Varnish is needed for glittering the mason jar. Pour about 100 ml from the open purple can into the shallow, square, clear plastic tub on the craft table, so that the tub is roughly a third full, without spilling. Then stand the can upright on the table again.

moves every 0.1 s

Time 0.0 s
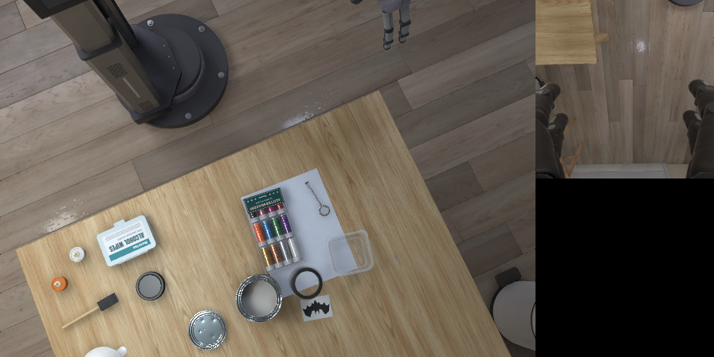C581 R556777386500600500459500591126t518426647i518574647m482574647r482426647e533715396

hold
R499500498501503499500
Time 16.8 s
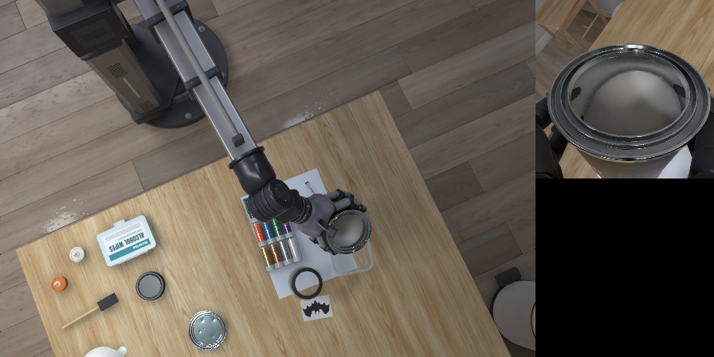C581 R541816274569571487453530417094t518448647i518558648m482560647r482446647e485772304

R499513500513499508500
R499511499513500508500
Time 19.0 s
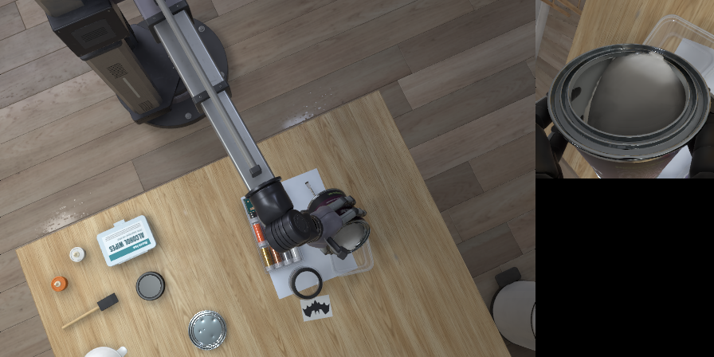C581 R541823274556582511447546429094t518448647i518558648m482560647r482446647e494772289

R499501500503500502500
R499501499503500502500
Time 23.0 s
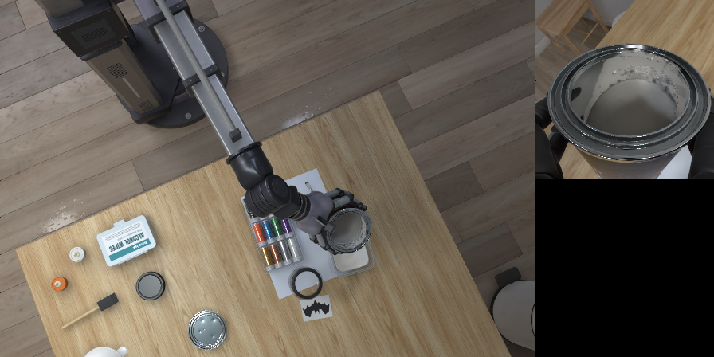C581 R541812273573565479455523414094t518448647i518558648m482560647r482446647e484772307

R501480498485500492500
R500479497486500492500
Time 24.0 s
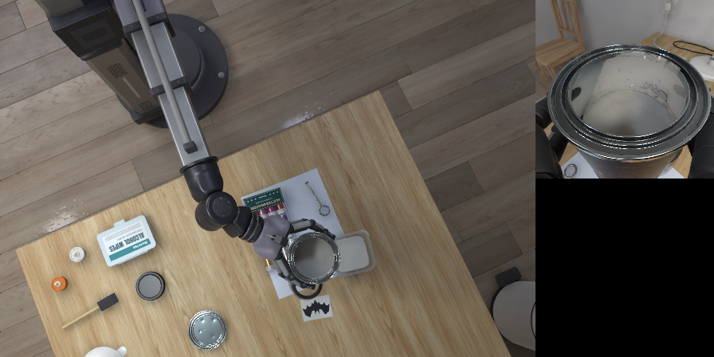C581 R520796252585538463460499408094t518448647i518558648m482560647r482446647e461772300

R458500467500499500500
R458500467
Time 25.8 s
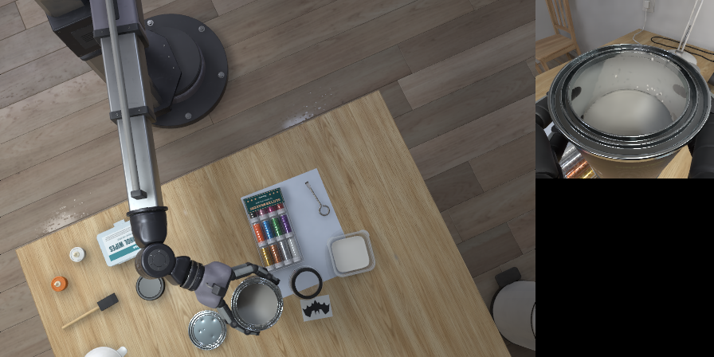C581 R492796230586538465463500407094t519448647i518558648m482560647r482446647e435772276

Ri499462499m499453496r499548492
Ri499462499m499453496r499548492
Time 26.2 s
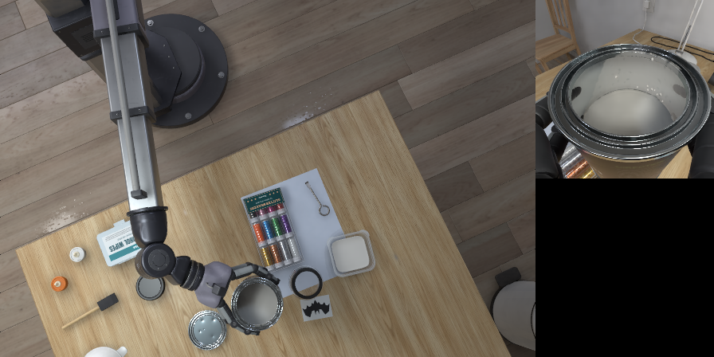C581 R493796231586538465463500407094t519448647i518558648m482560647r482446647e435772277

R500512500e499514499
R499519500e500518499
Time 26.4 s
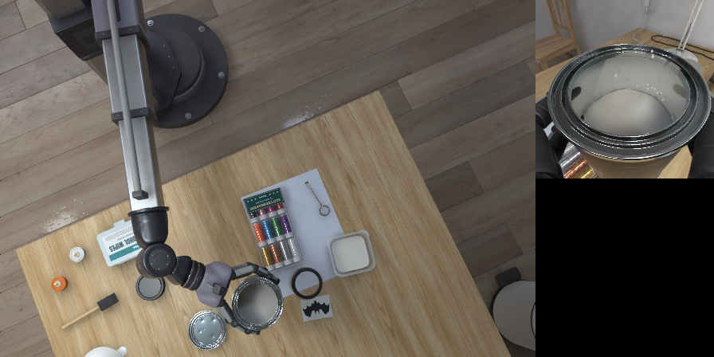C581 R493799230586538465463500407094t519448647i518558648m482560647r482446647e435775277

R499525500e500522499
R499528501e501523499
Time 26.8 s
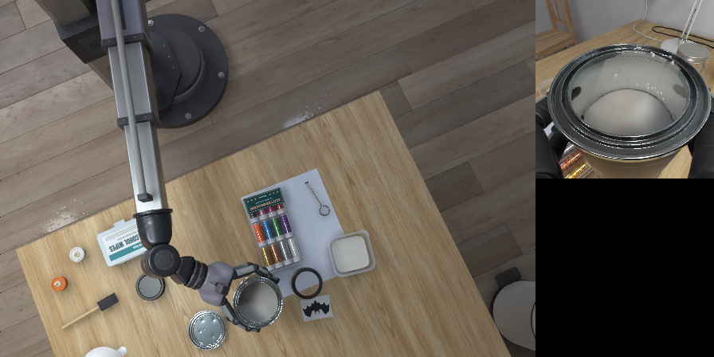C581 R492810230585539465463500407094t519448647i518558648m482560647r482446647e435784276

R500527500e500523499
R500525501e500523500
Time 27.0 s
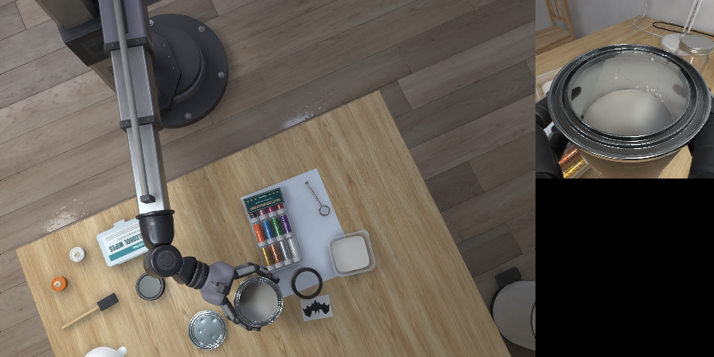C581 R493815230585539466463500407094t519448647i518558648m482560647r482446647e435790276

R500525501e500523500
R499525501e500523500
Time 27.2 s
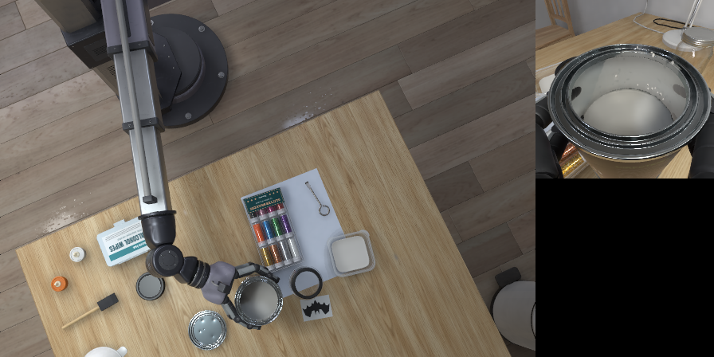C581 R493820231585539466463500407094t519448647i518558648m482560647r482446647e436794276

R499526500e499523499
R499525500e500523499
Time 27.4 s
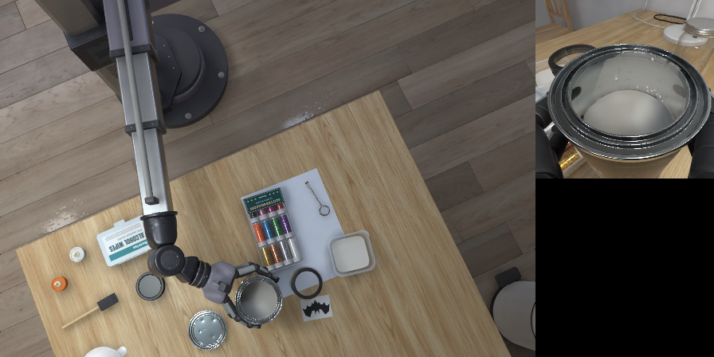C581 R492825230585539466463500407094t519448647i518558648m482560647r482446647e435800276

R500525500e500523499
R500523501e500523500
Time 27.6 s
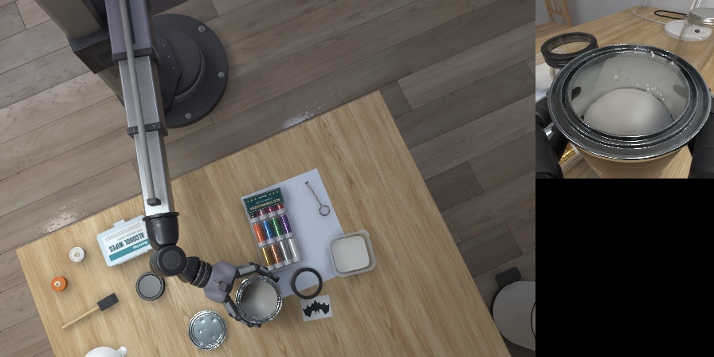C581 R492829230585539466463500407094t519448647i518558648m482560647r482446647e435804276

R500519501e499523500
R499513500e498516500
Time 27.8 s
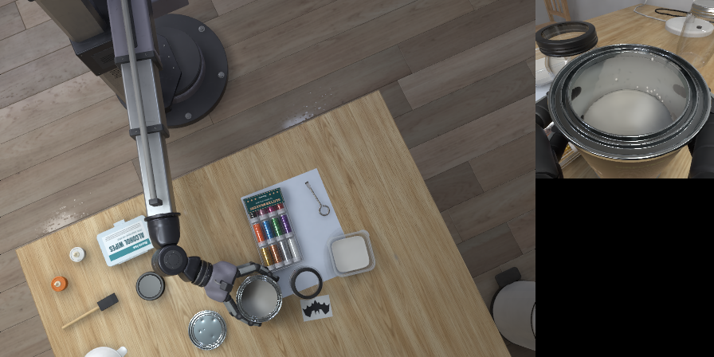C581 R493834231586538465463500407094t519448647i518558648m482560647r482446647e435809277

hold
hold
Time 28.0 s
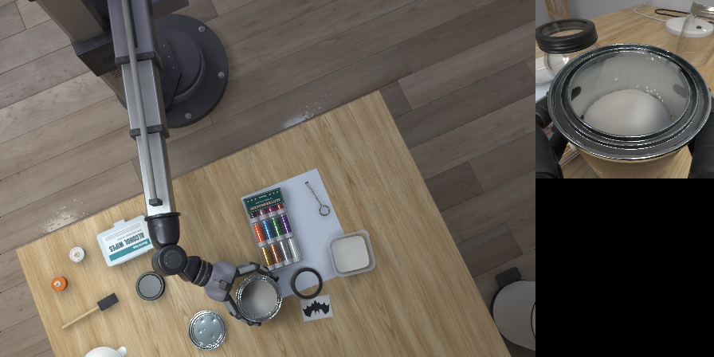C581 R492834231586537465463499407094t519448647i518558648m482560647r482446647e435811277

hold
R500501500
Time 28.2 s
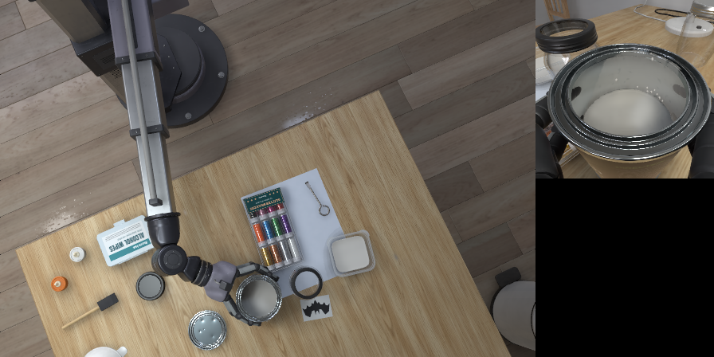C581 R492834231586537465463499407094t519448647i518558648m482560647r482446647e435811277

hold
R500502500t500518500i500475501m500469500r500533498
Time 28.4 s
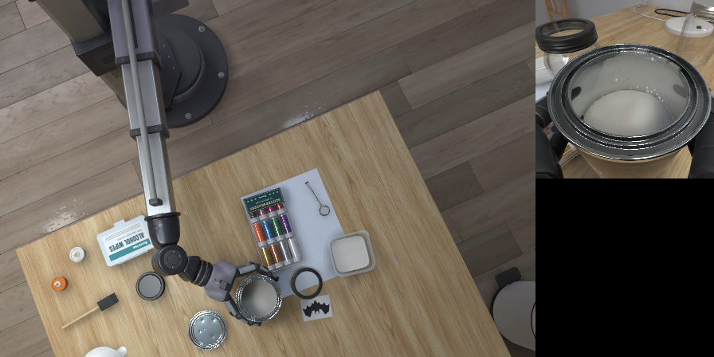C581 R492834231586537465463499407094t519448647i518558648m482560647r482446647e435811277

Rt500504500i500494501m500493501r500508501
Rt500499500i500500501m500501500r500499500
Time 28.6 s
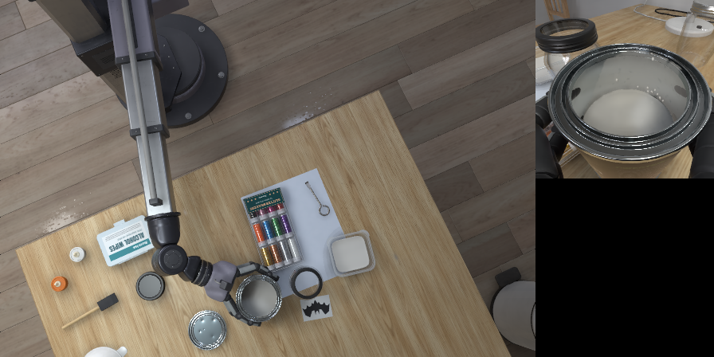C581 R492834231586538465463499407097t519447647i518560648m482561647r482445647e435811277

Rt500499500i500501501r500498500
Rt500499501i500501501m500501501r500498500
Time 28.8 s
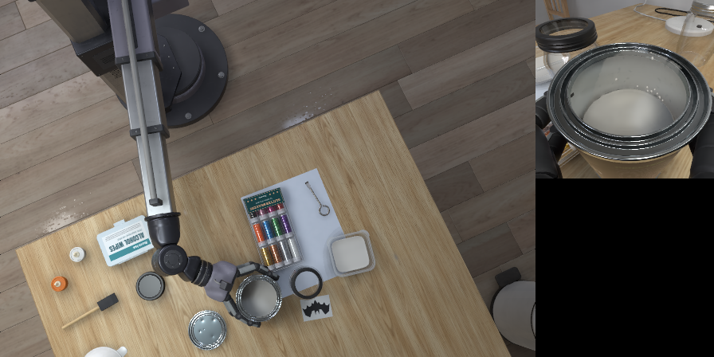C581 R492834231586538465463499407101t519445647i518562648m482562647r482443647e435811277

Rt500498501i500501501m500501501
Rt500491500i500506500m500506500r500491500
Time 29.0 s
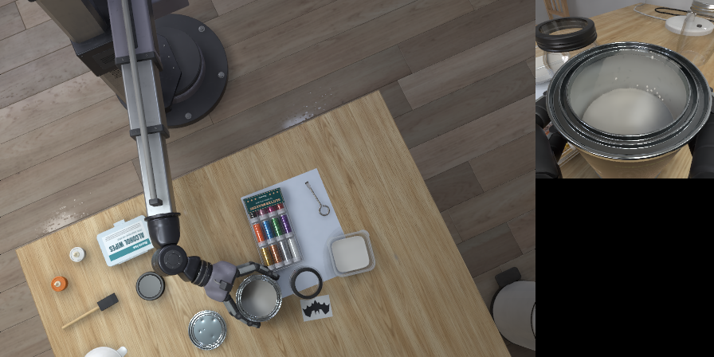C581 R492834231586538465463500407104t519443648i518563648m482564647r482442647e435811277

Rt500488499i500510499m500507500r500490500
Ri500511498m500505500
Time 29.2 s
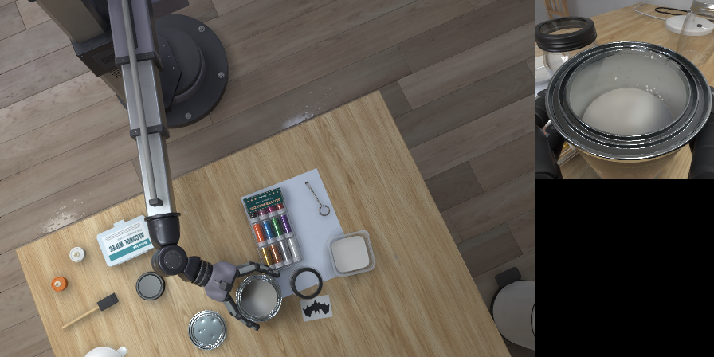C581 R492834231586538465463500407120t519435647i518571648m482569647r482434647e435811277

Ri500508498m500500499
R499500500t499497500i500506498m500500499r500497500
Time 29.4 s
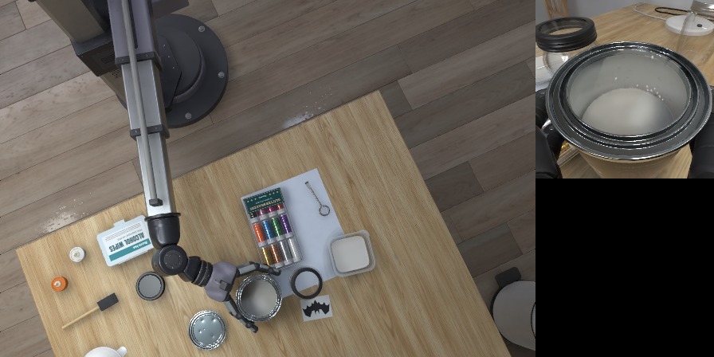C581 R492834231586538465463500407126t519432646i518575646m482568647r482432647e435811277

R493500503t499494500m500505500r500493500
R485500506i500501500m500506500r500494500
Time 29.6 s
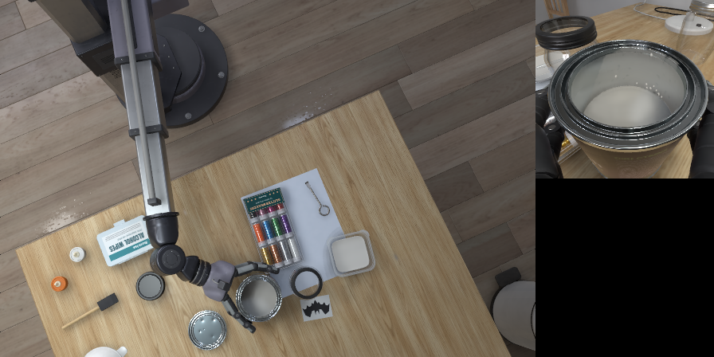C581 R490834231586538465463500407126t518428647i518578646m482572647r482428647e434811277

R475500510i500497501
R467500513t500499500
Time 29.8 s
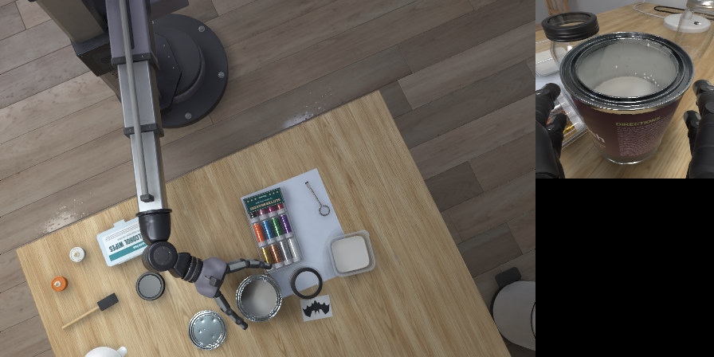C581 R485834234586538465463500407126t518426646i518576646m482574647r482426647e430811279

R460500516
R458500517i500499500
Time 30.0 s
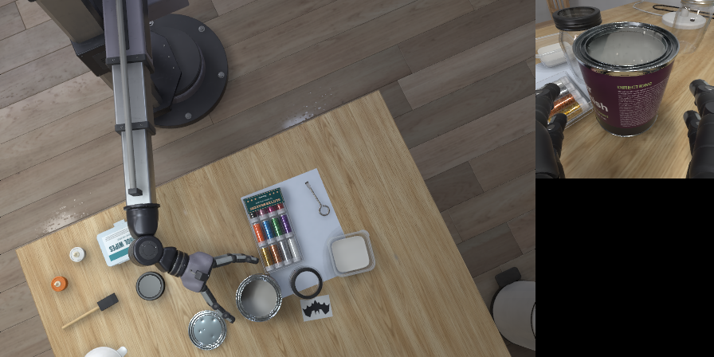C581 R476834237586538465463500407126t518426646i518574647m482574647r482426647e423811282

R460500516
R466501514
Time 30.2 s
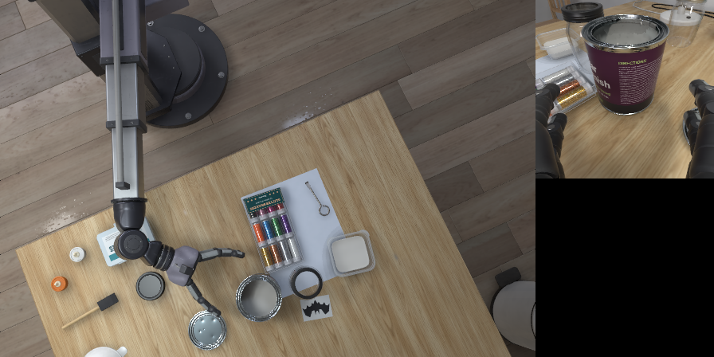C581 R468834240586538465463499407126t518426646i518574647m482574647r482426647e415811286

R475501510
R484501506
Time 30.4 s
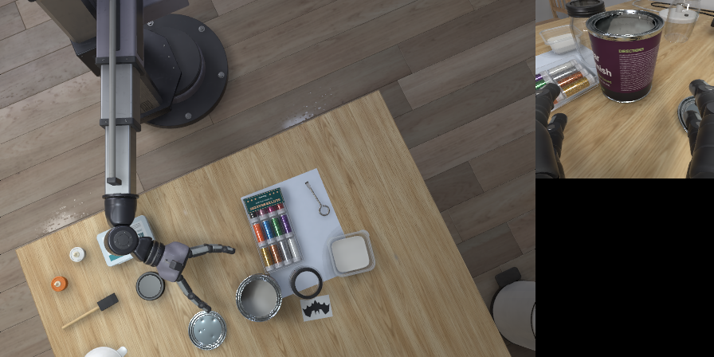C581 R464834242586538465463500407126t518426646i518574647m482574647r482426647e410811288

R493500503
hold
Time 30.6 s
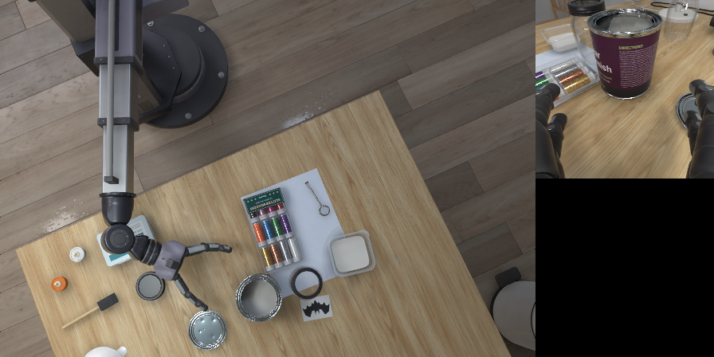C581 R462834243586538465463500407126t518426646i518574647m482574647r482426647e409811289

R500501500
hold
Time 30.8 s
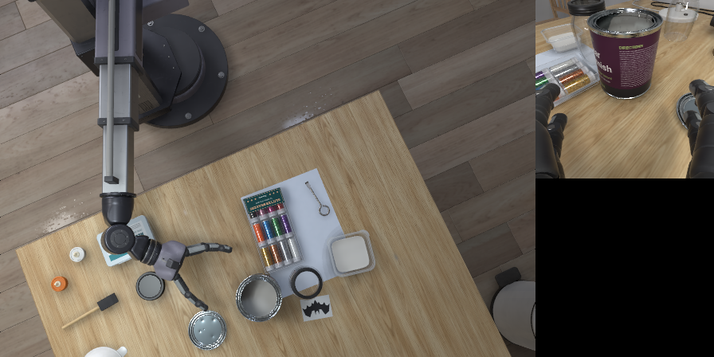C581 R462834243586538465463500407126t518426646i518574647m482574647r482426647e409811289

hold
R500500500
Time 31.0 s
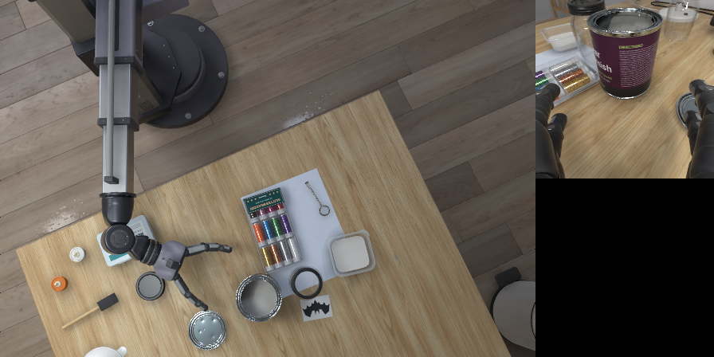C581 R462834243586538465463500407126t518426646i518574647m482574647r482426647e409811289

hold
hold
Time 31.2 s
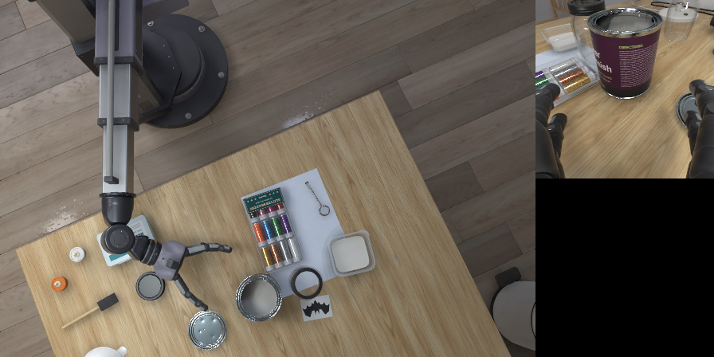C581 R462834243586538465463500407126t518426646i518574647m482574647r482426647e409811289

hold
hold
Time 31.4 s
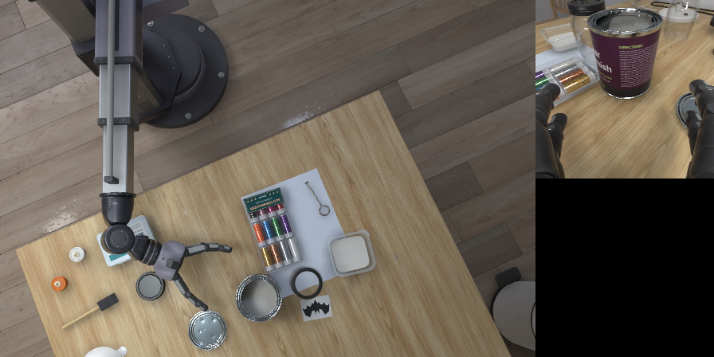C581 R462834243586538465463500407126t518426646i518574647m482574647r482426647e409811289

hold
hold
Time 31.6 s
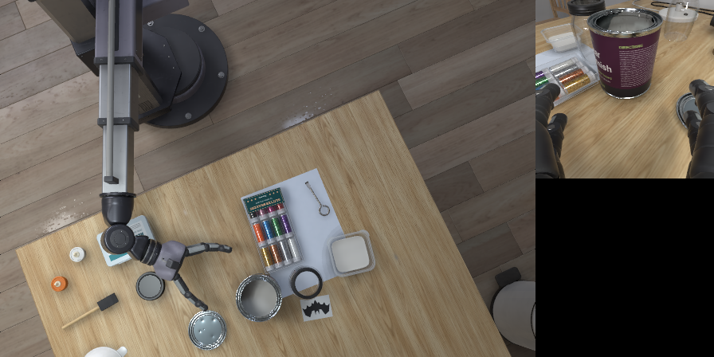C581 R462834243586538465463500407126t518426646i518574647m482574647r482426647e409811289

hold
hold
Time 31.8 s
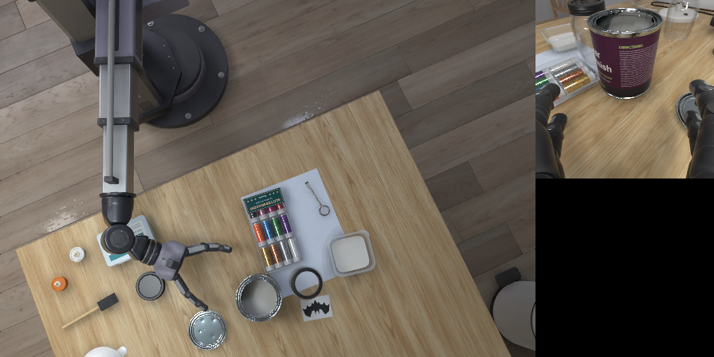C581 R462834243586538465463500407126t518426646i518574647m482574647r482426647e409811289

hold
hold
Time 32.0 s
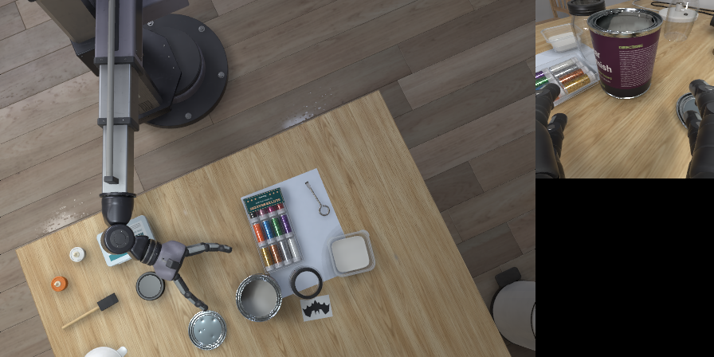C581 R462834243586538465463500407126t518426646i518574647m482574647r482426647e409811289

done
